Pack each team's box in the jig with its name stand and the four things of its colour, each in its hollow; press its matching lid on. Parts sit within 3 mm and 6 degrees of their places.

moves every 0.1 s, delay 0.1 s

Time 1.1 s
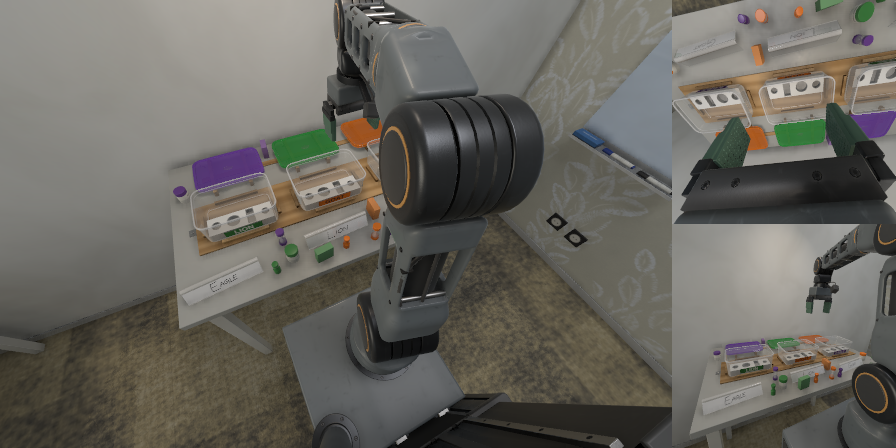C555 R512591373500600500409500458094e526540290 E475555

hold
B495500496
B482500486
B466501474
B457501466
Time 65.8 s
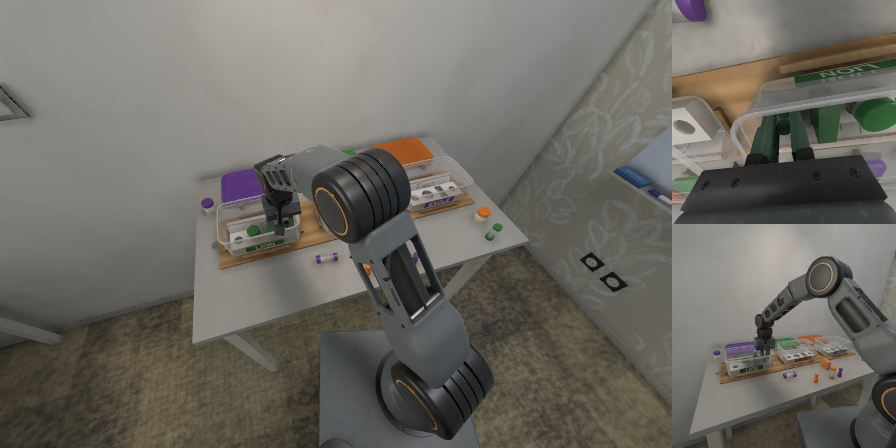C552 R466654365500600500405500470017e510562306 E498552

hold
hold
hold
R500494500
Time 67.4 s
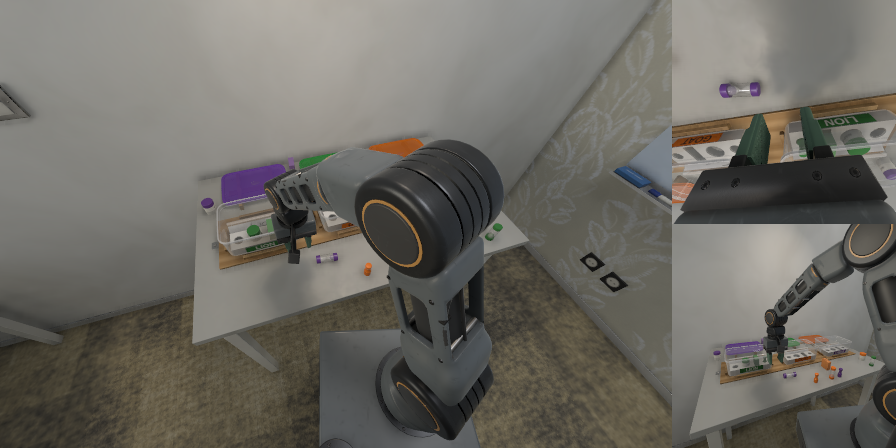C552 R479645340500600500405500470040e523546287 E498552

hold
R500500500
R500498499
R501489496497500499500
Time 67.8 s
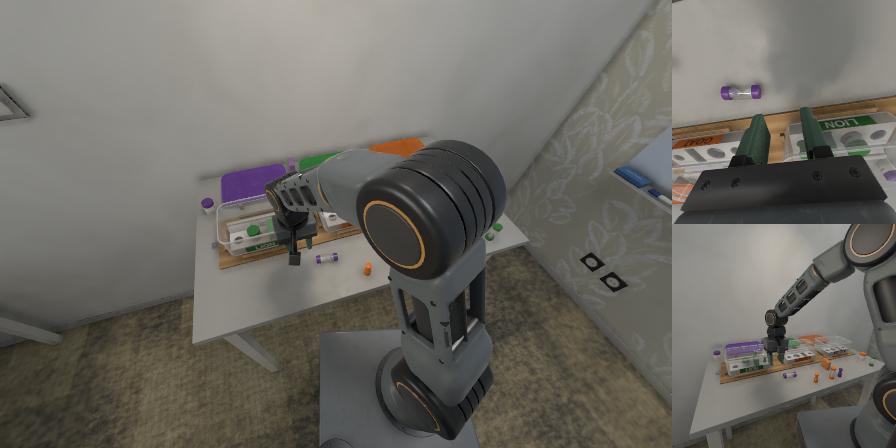C552 R479645340500600500405500470040e523546287 E498552

R502476493494500498500
R504463490491500497500
R504454488488500496500
R504450487487500496500
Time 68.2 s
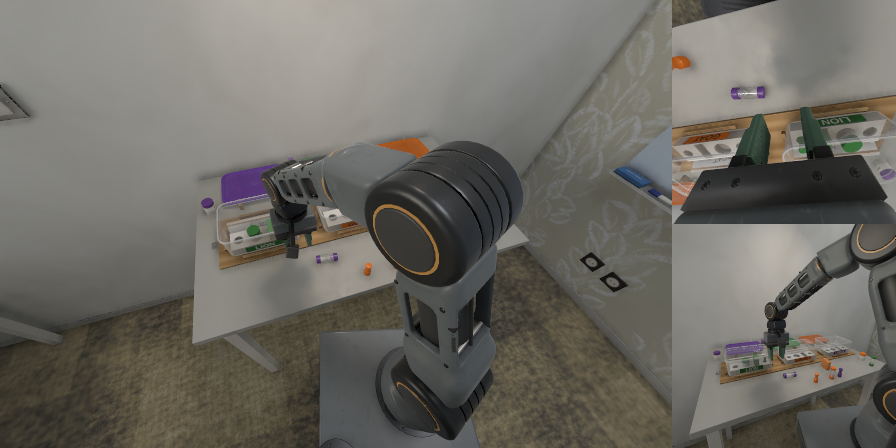C552 R480634337503599490405500470040e526544283 E498552

R504452487487500496500
R504460489489500497500
R503471492492500497500
R502484496
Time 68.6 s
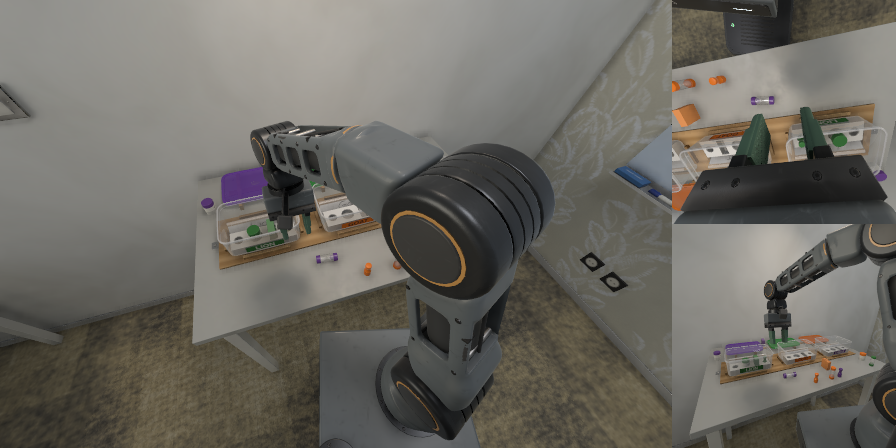C552 R481615332508596473405500470040e528544281 E498552

hold
R500500500499500500500
hold
hold
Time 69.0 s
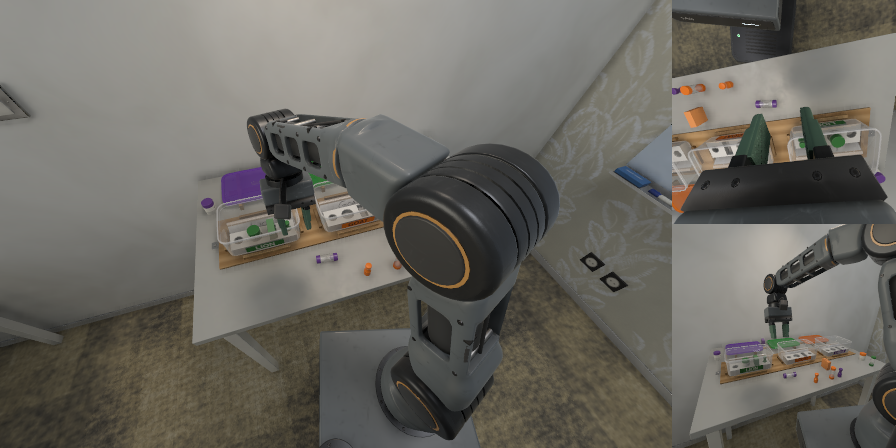C552 R481613332509596472405500470040e528544281 E498552

R501503501501505500500
R501506502502510500500
R502508503503515501500
R502509503503518501500
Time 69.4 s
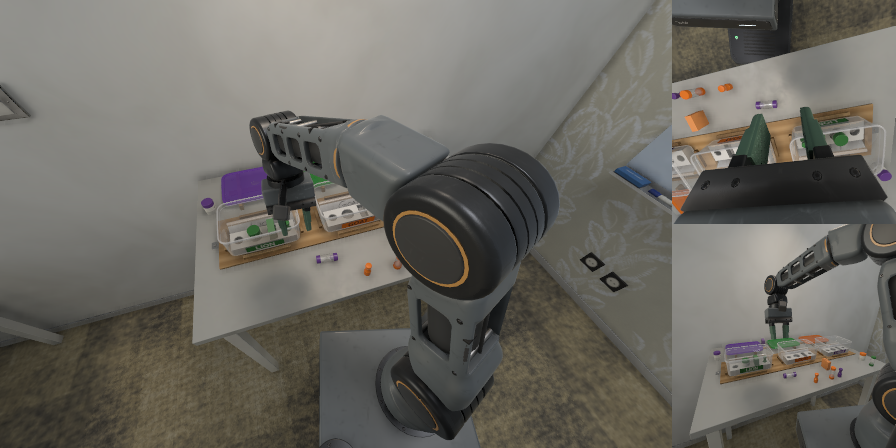C552 R482615332506596473402500479040e529543281 E498552

R502511503503519501500
R502511504503519500500
R503511504504520500500
R503511504504520500500
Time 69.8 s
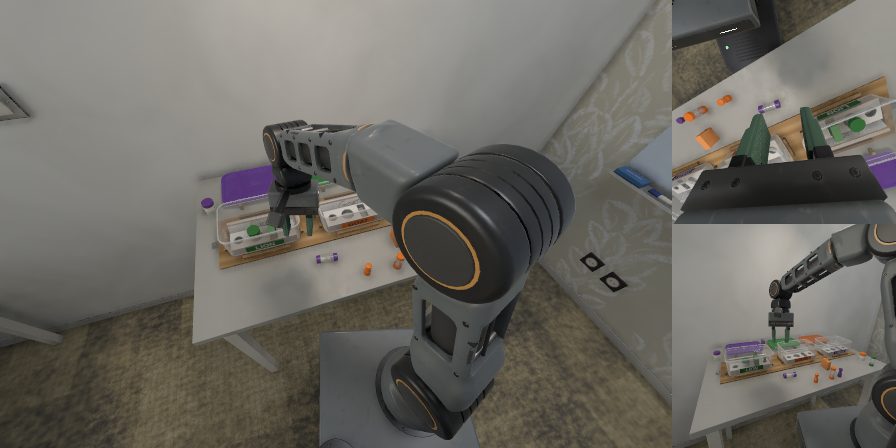C552 R483619334499597476400500506040e531543280 E498552

R503511504503519499500
R502510504503519499500
R503511504503519499500
R503510504504519499500
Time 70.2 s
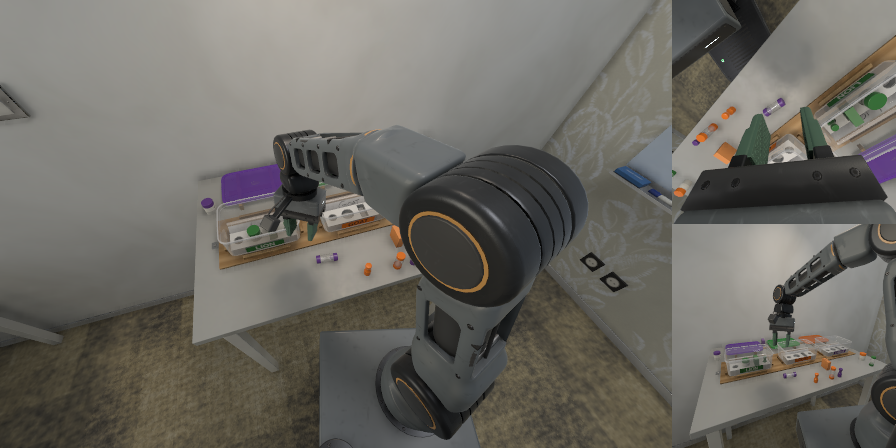C552 R484624335494598482406500534040e532542279 E498552

R503511504503519498500
R503511504503520498500
R503511504503520498500
R504510504503519498500
